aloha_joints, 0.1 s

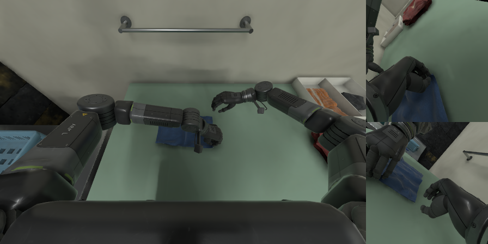R joints 65 49 -80 71 144 -59 -93, 504 -189 52, 4 43 -90, 7 90 43, 24, tips 15 28 124, 21 66 125, 4 67 125, -13 67 122, -28 69 109. L joints 72 12 -100 101 62 -43 8, 324 -138 13, 1 -2 -100, -6 100 -2, 0, tips 16 -46 119, 21 -59 124, 4 -57 122, -12 -59 122, -27 -61 109. Torso joints 296. Base. Head 0 54. Camera 83 -2 574, 55 0 -84, 0 -100 0
[1.263, 0.205, -1.737, 1.761, 1.091, -0.750, 0.146, 0.00, 0.016, -0.046, 0.119, 0.021, -0.059, 0.124, 0.004, -0.057, 0.122, -0.012, -0.059, 0.122, -0.027, -0.061, 0.109, 1.134, 0.855, -1.398, 1.235, 2.506, -1.030, -1.626, 0.25, 0.015, 0.028, 0.124, 0.021, 0.066, 0.125, 0.004, 0.067, 0.125, -0.013, 0.067, 0.122, -0.028, 0.069, 0.109, 0.296, 0.000, 0.000, 0.000, 0.000, 0.951]

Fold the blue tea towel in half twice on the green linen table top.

[1.239, 0.246, -1.728, 1.782, 1.077, -0.694, 0.126, 0.00, 0.018, -0.060, 0.113, 0.020, -0.048, 0.120, 0.004, -0.055, 0.122, -0.012, -0.057, 0.122, -0.027, -0.059, 0.109, 1.134, 0.855, -1.398, 1.235, 2.506, -1.030, -1.626, 0.25, 0.015, 0.028, 0.124, 0.021, 0.066, 0.125, 0.004, 0.066, 0.125, -0.013, 0.067, 0.122, -0.027, 0.068, 0.109, 0.296, 0.000, 0.000, 0.000, -0.001, 0.950]
